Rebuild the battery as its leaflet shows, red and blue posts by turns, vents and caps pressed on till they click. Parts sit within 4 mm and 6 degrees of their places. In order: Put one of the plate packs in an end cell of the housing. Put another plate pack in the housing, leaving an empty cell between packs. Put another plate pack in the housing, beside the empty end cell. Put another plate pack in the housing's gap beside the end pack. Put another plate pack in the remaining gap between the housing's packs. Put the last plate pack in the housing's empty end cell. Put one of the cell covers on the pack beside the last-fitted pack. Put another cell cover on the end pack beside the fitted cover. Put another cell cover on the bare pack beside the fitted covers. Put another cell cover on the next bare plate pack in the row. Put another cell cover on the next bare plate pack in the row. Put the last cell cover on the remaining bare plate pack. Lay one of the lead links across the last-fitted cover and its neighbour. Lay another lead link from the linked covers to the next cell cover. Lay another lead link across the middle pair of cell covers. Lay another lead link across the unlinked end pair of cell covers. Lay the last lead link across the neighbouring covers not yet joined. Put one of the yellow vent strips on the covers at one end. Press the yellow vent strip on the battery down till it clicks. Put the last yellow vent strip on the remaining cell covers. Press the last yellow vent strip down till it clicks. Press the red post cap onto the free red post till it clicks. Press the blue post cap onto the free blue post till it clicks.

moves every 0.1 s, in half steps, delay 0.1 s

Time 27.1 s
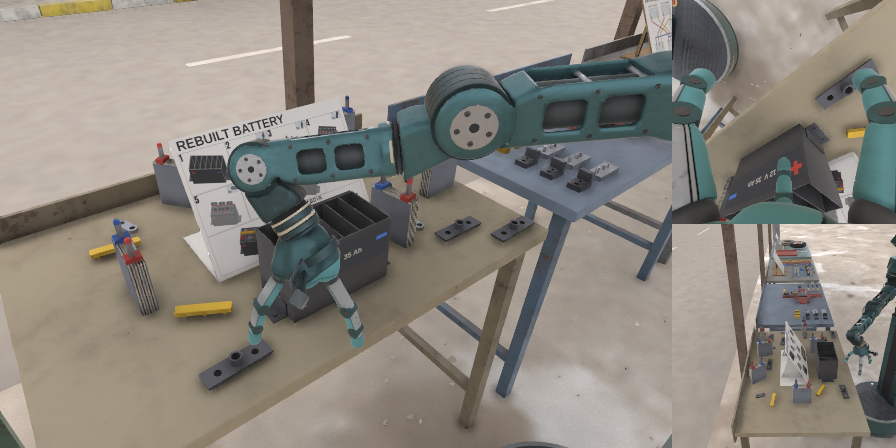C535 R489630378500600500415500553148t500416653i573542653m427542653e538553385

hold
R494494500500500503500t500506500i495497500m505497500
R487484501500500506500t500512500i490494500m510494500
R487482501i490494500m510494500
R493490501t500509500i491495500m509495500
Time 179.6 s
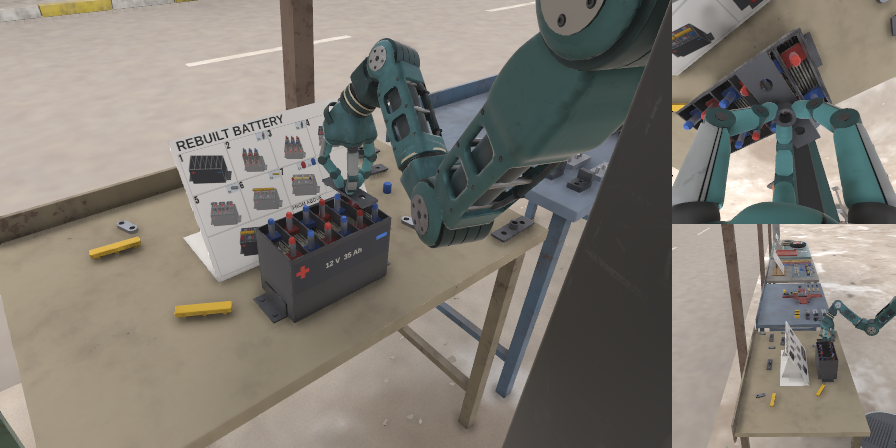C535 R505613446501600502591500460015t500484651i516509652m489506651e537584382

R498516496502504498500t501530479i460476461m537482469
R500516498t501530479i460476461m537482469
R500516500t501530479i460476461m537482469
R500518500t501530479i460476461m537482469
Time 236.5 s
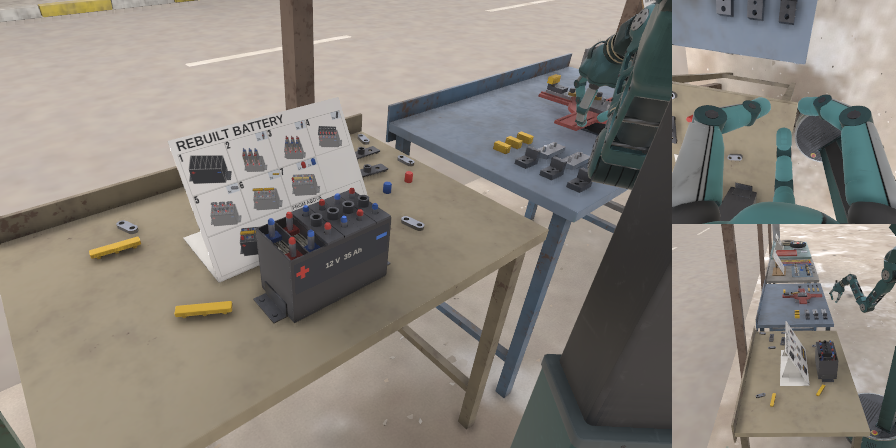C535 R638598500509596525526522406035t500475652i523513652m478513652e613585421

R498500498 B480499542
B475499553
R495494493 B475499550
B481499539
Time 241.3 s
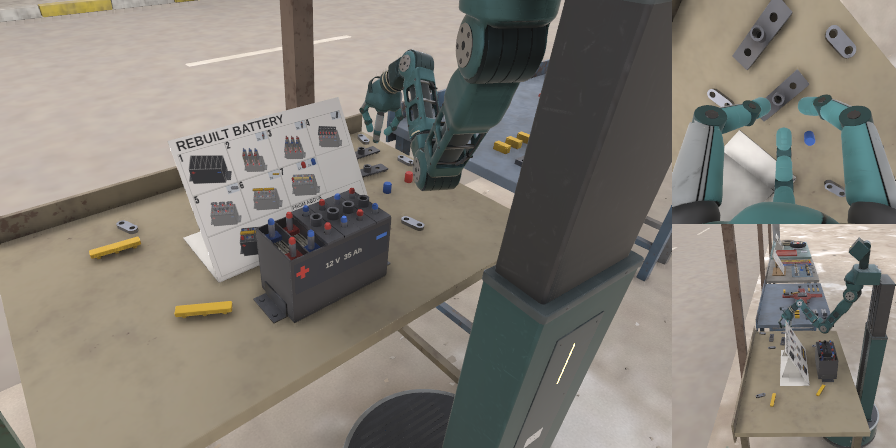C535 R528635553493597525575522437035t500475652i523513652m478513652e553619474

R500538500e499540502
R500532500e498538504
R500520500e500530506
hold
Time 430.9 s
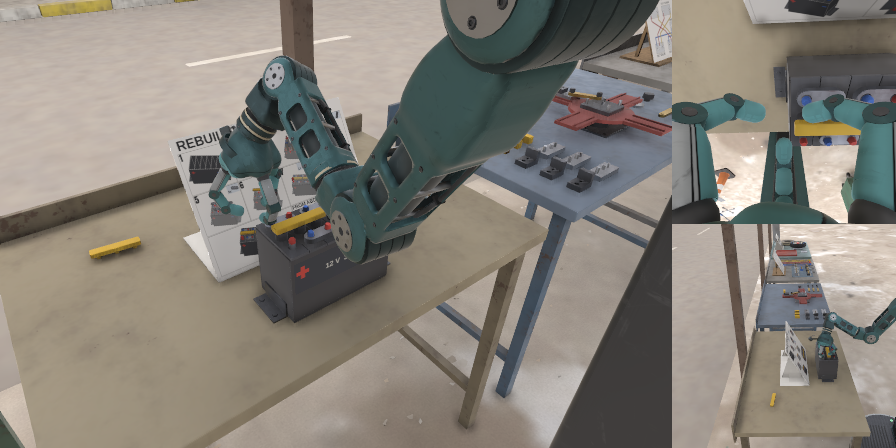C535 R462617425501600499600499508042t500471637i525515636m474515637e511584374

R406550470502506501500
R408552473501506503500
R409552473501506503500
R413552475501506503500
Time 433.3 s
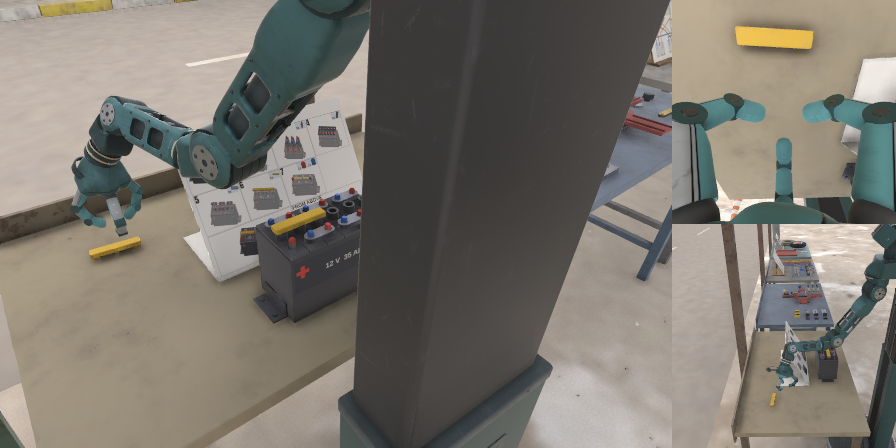C535 R387639450500600500600500507042t500471637i525515636m474515637e460578409

B553500509
R502498496 B544500509
B535500507
B525500504
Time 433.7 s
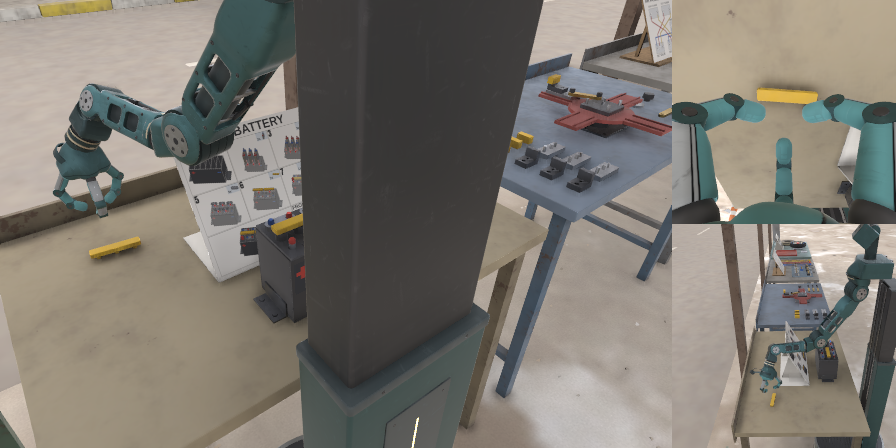C535 R372639464500600500600500510042t500470637i525515636m474515637e445578427

B513500503
hold
hold
hold
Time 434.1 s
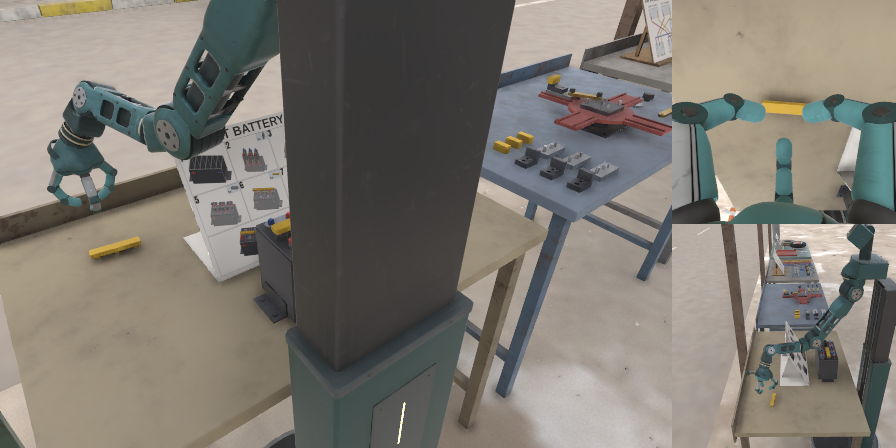C535 R368639467500600500599500510042t500470637i525515636m474515637e441578432

hold
hold
hold
hold
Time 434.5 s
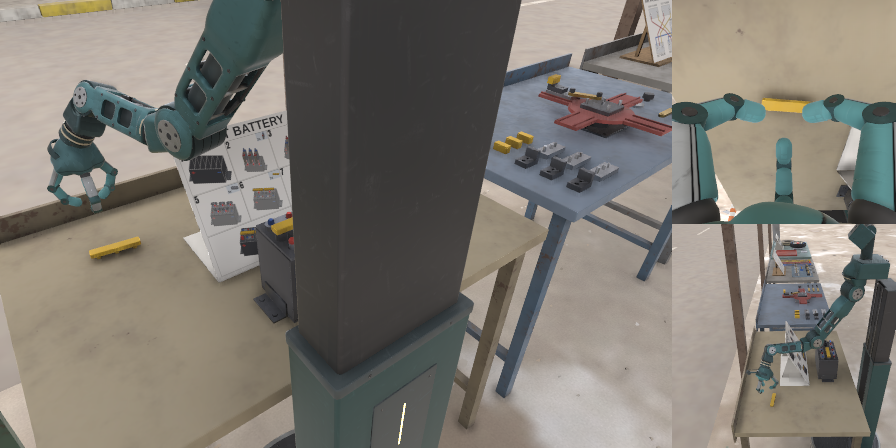C535 R369639467500600500599500510042t500470637i525515636m474515637e441578431

hold
hold
R510512494499502497500t500498500i502501500m498501500
R517530488497506496500
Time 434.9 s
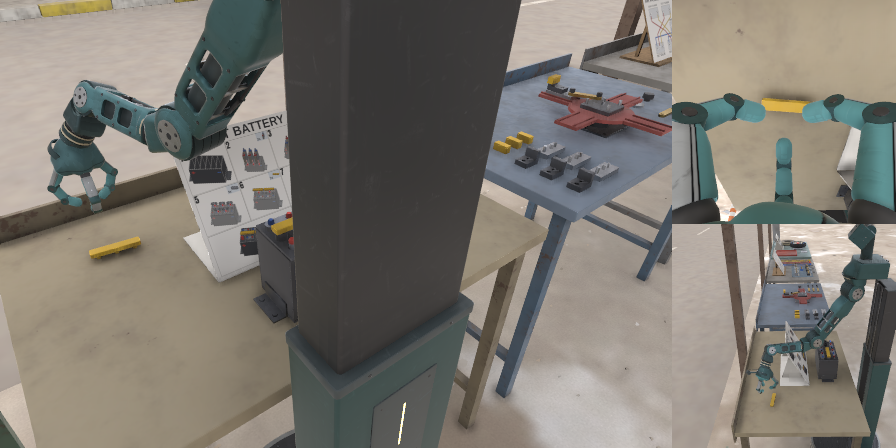C535 R369639467500600500599500510042t500470637i525515636m474515637e441578431

R523542485497508496500t500498500
R527544482498510495500
R524548483497508492500
R519550485496506491500
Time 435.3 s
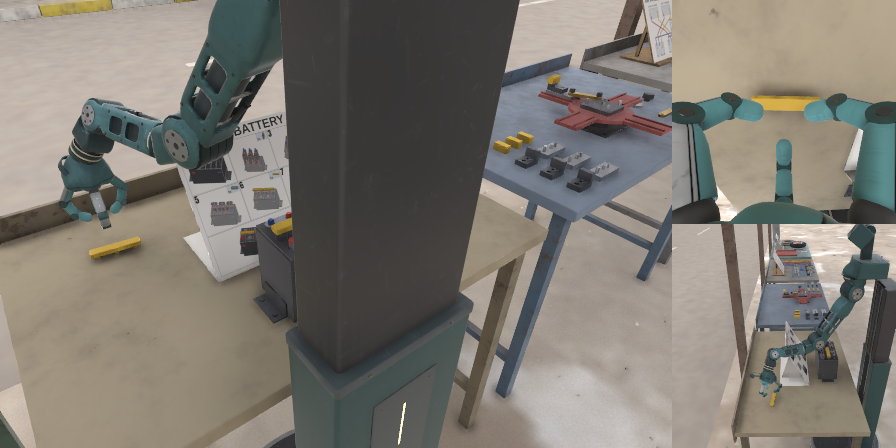C535 R374648463504600498600496504046t500468637i527516636m473516637e444581429

R510554494495504493500
R501556498496502494500
R499550502502500501500
R500538500506500510500
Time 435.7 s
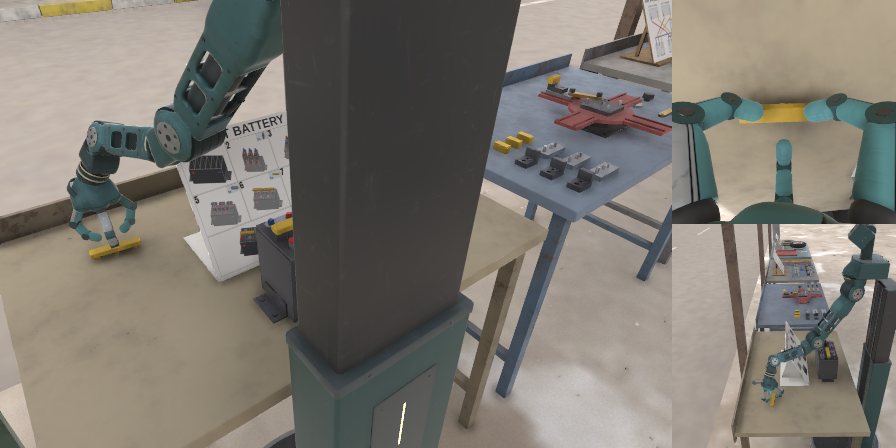C535 R376659462509599495600491502047t500468637i527516636m472516637e441578431

R503526499505500512500
R503516499504500509500
hold
hold
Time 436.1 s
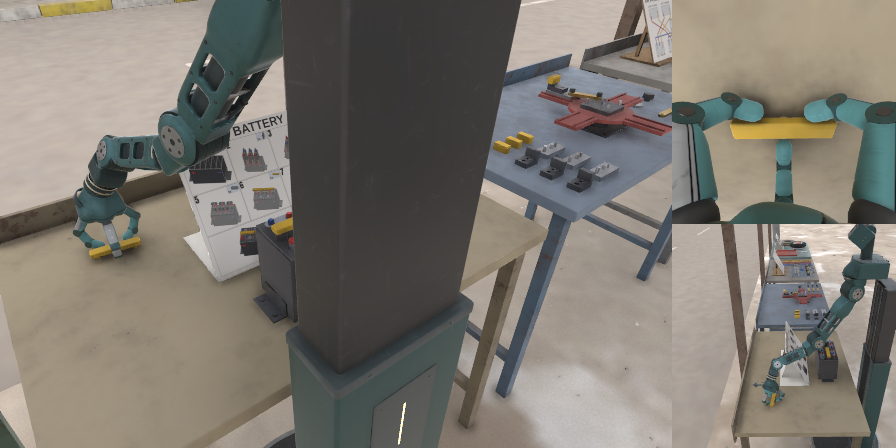C535 R376665462503600499600497501047t500468637i527516636m472516637e442579430

hold
hold
R501500498t500502500i498499500m503499500
Rt500504500i496498500m504497500
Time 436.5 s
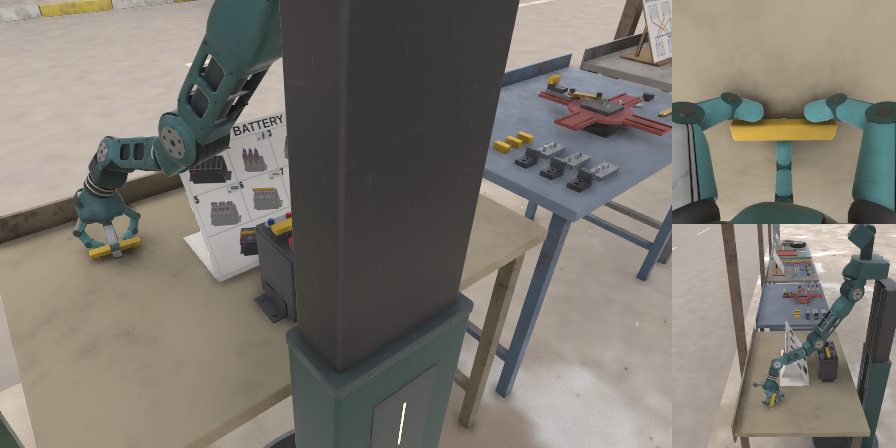C535 R376665462502600499600498501047t500468637i527516636m472516637e442580430

hold
Rt500506500i496498500m504497500
Rt500505500i496498500m504497500
Ri496498500m504497500
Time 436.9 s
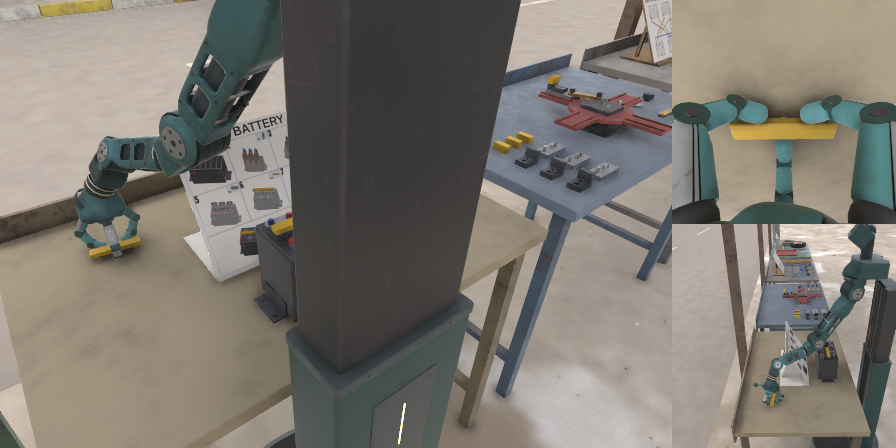C535 R376665462502600499600498501036t500474637i523513636m477513637e443580429

Rt500503500i496498500m504497500
Rt500498500i496497500m500500499
Ri495497500
Rm500500499
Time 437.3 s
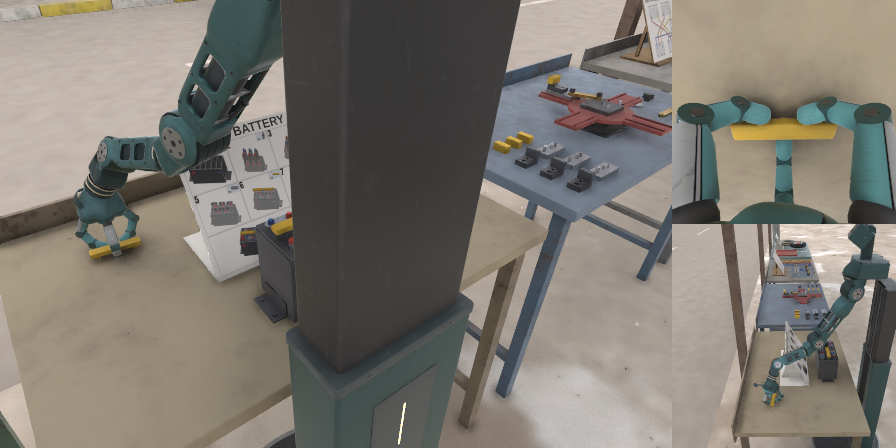C535 R376665462502600499600498501031t500475637i520512637m479512637e443580429

Rt500502499i498499498m504498499
Rt500506498i496498496m507496497
Rt500508496i493496494m510494494
Rm510494494
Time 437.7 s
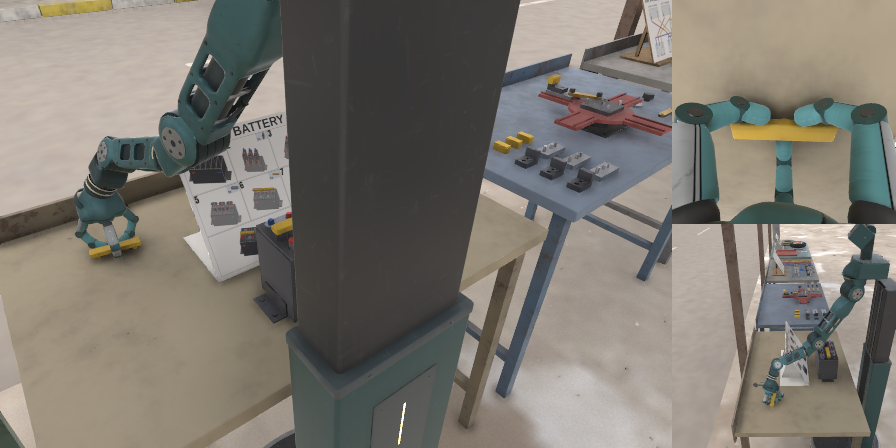C535 R376665462502600499600498501029t500477636i518510636m479512637e443580429

hold
R500492500499500497500
R499480502496500494500
R497462501494500490500
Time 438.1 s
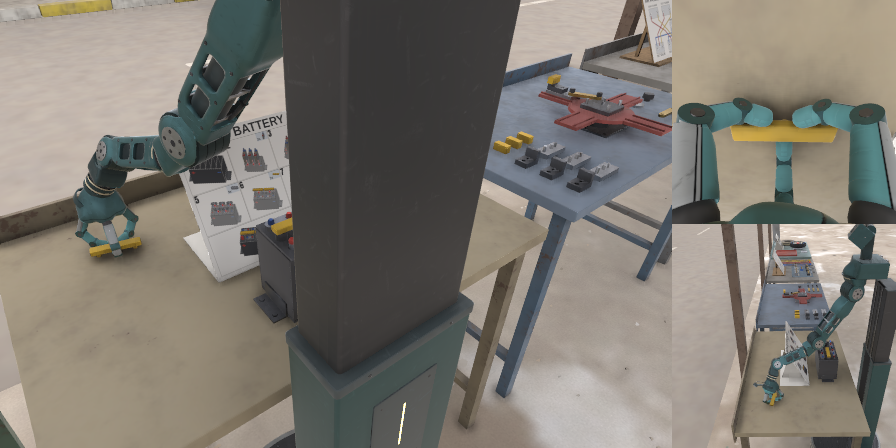C535 R376664462504600498600496501026t500478635i516509635m479512636e442580429

R499448502493500487500
R500432500499500497500
R503424499505500512500
R513418491507498513500
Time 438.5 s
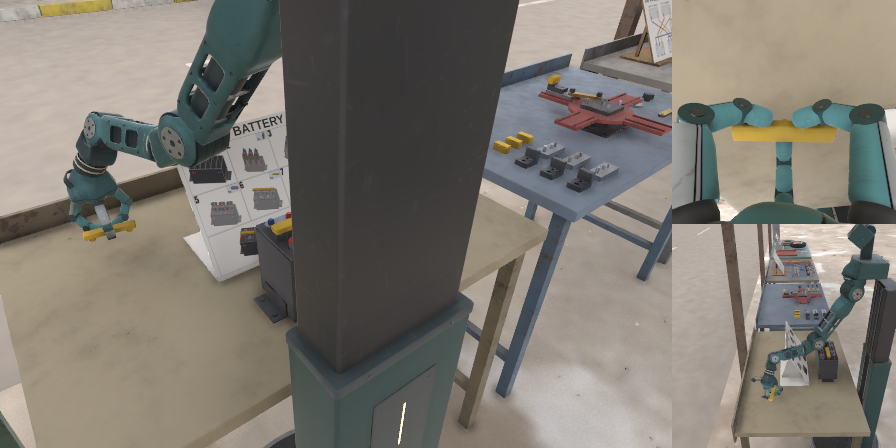C535 R376651462507600496600493501026t500479635i516509635m479512636e442580429

R526412484504496506500
R535414475502494501500
R541418472500492500500
R545420469498492499500
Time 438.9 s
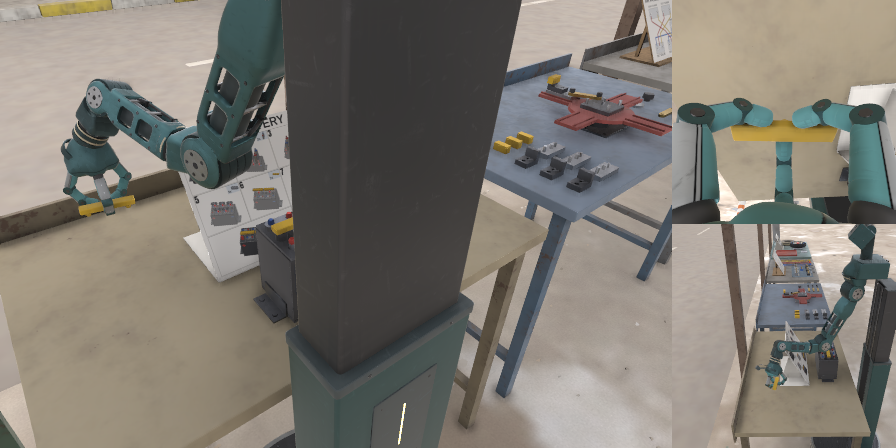C535 R382633458501600500600499505026t500479635i516509635m479512636e451586424

R547420470499492497500
R546424472499492497500
R540430473499492497500
R533442479
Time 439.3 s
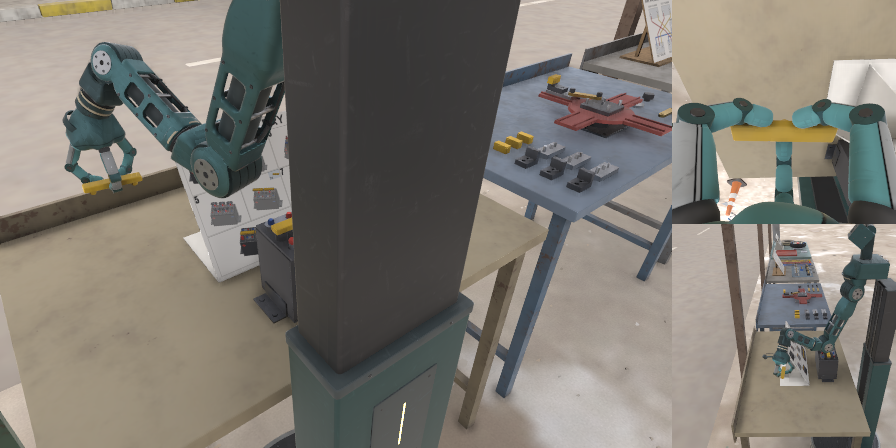C535 R391616452501600500599499510026t500479635i516509635m479512636e456589421

R524458483498496499500
R514476489498496499500
R506490496
hold
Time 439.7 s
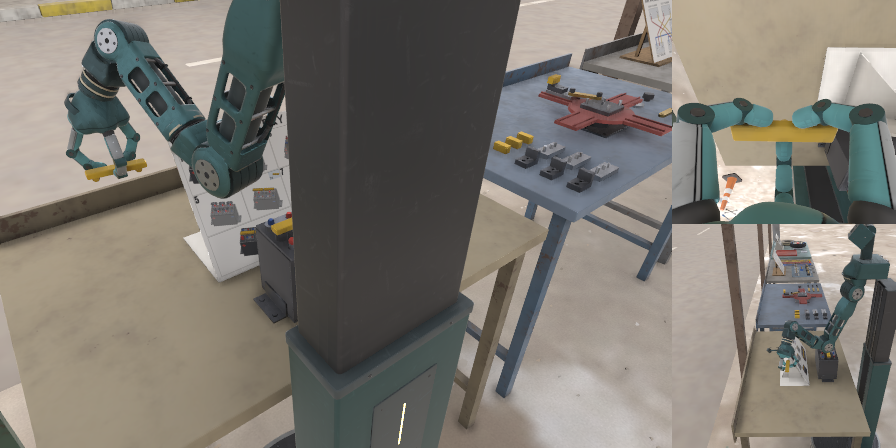C535 R396608449502600500599498513026t500479635i516509635m479512636e456589421

R500500500
hold
B500500503
B498500509
B497500519
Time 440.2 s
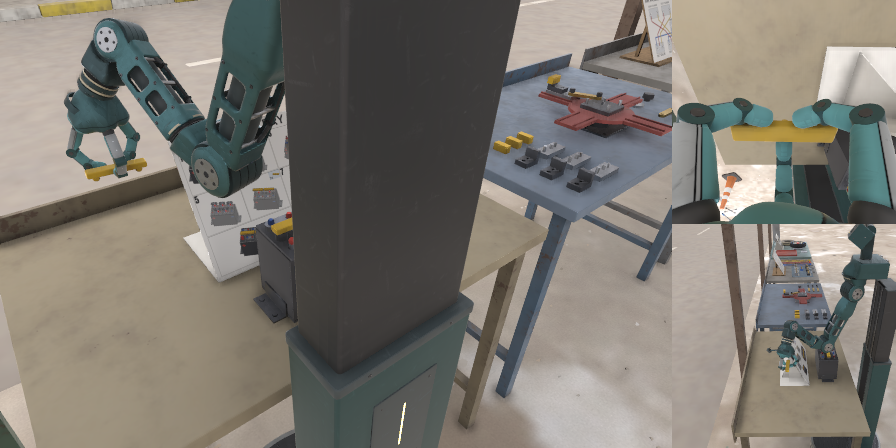C535 R396608449502600499599498514026t500479635i516509635m479512636e456589421

B495500529
R499498497 B494500538
B492500546
R499500497 B491500554
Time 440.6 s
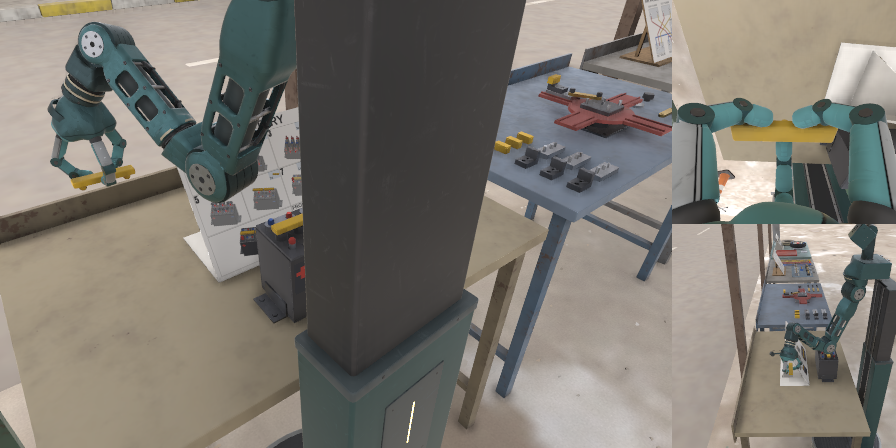C535 R392608439502600499598498521026t500479635i516509635m479512636e454589416

B490499561
R501500498 B489499567
B488499571
B488499575
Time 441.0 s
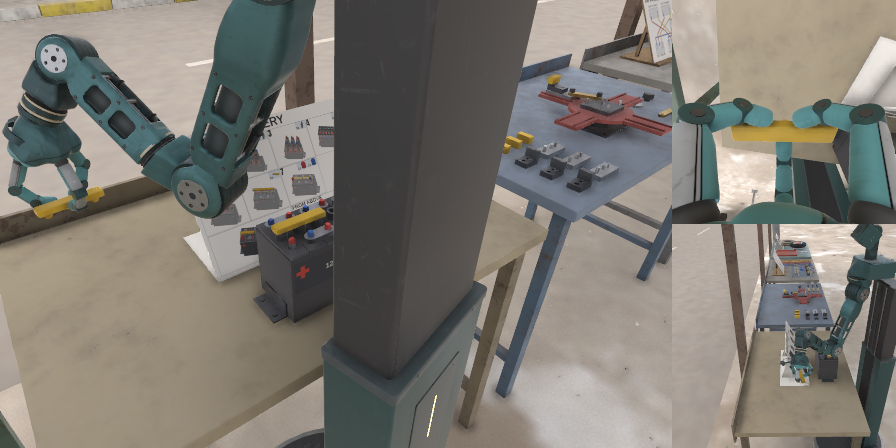C535 R387608416502600500592498538026t500479635i516509635m479512636e452589405

B487499579
B486499582
B486499582
R502498499 B487499582
